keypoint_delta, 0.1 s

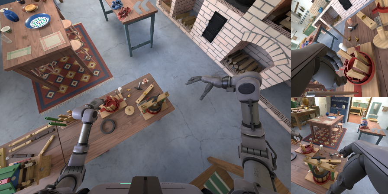R 292 522 245, -42 87 -25, -51 0 86, 96, tips 15 -12 123, 26 105 124, 5 106 125, -16 106 122, -40 102 103. L -374 796 228, -16 98 8, -44 0 -90, 27, tips 15 -26 125, 22 -68 125, 5 -68 126, -11 -41 61, -27 -38 55. Base. Head 0 69. Camera 981, 0 93 36, 100 0 0

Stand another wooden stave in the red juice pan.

R500500500t500500500 L488472482498499487492501499t500501500i500500500m500499500r500501505l500501504 B500500500
